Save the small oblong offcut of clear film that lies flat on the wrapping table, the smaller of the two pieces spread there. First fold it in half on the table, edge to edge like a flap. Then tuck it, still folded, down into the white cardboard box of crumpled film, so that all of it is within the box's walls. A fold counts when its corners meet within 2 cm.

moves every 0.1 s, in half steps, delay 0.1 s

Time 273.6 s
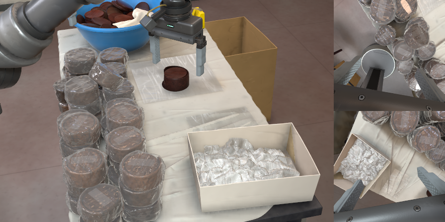C535 R501643500500600500416500554110e482553443 L418637564500600500584500446110e354541559

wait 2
R502498498500498500500
R505498495502496500500
R508498490504494501500
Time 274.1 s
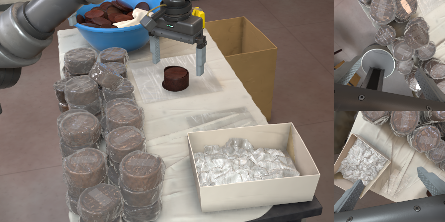C535 R501643500500600500416500554110e482553443 L418637564500600500584500446110e354541559

R512498488506492501500
R515498483508488501500
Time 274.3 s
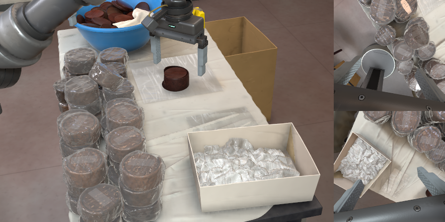C535 R501642500500600501415499552110e482554441 L418637564500600500584500446110e354541559

R519498480510484500500
R520500478513482502500
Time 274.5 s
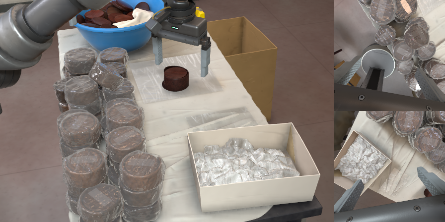C535 R503642498499600504413497549110e482555438 L418637564500600500584500446110e354541559

R522502478514478501500e501522451
R522506476516476501500e498524447
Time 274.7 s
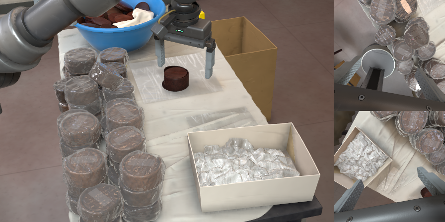C535 R504642496499600507411496545110e483557433 L418637564500600500584500446110e354541559

R522508474518472499500
R522512476520468498500
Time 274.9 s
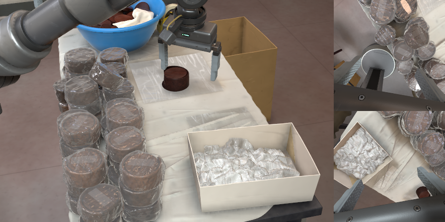C535 R507643493497599514407492535110e483560428 L418637564500600500584500446110e354541559

R520518478520466498500
R519524480522462496500
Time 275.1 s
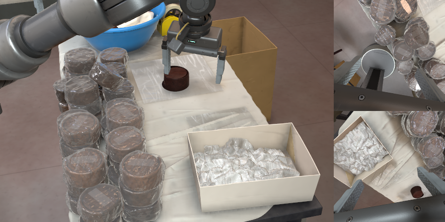C535 R510644491496598520403491524110e483564422 L418637564500600500584500446110e354541559

R516528487526458495500
R513532494527454493500
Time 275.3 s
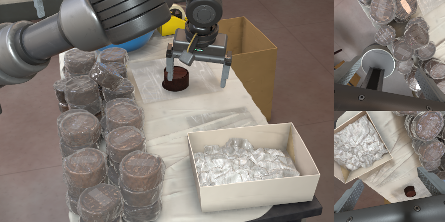C535 R511646489494596527401490511110e483569417 L418637564500600500584500446110e354541559

R509538502529452491500e510578455
R504544513530448486500e514588463
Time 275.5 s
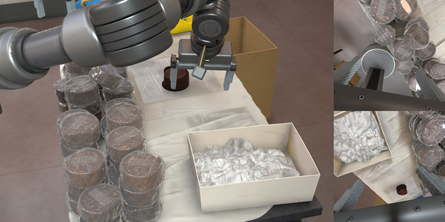C535 R513649488491593535400492494110e484576412 L418637564500600500584500446110e354541559

R499546527534446484500e516594477
R495548538535442481500e518596487
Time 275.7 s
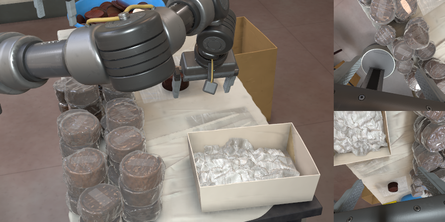C535 R513653489488590543403498476110e485585408 L418637564500600500584500446110e354541559

R489546551536438477500e520596500
R483544564538436475500e523590514
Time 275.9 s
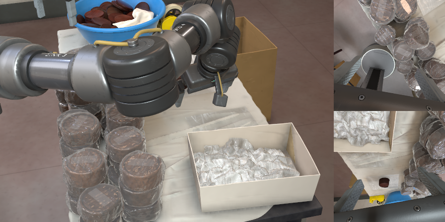C535 R513658492484585551410508458110e487594406 L418637564500600500584500446110e354541559

R476540578539434470500e524584532
R470534591541432466500e526584544
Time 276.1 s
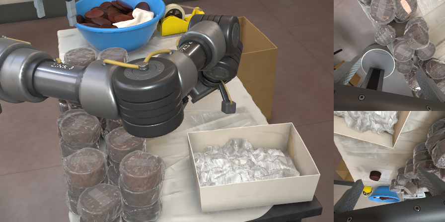C535 R512663498479579557422522441110e489603407 L418637564500600500584500446110e354541559

R465526600542430462500e527576556
R461520607543430459500e529564568
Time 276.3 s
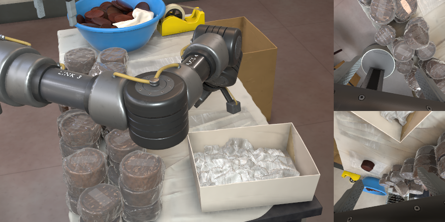C535 R509667507473573562442539429110e492612412 L418637564500600500584500446110e354541559

R454510616545428455500e527554580 L498500500
R446502618544430451500e526542587
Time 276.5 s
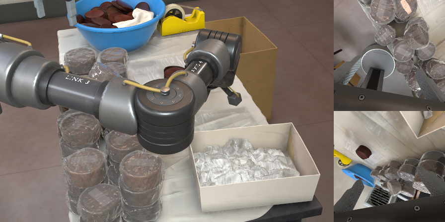C535 R505669518467568565467557425110e495619419 L418637564500600500584500446110e354541559

R438496615544428449500e523530593
R430494608542426450500e523516602
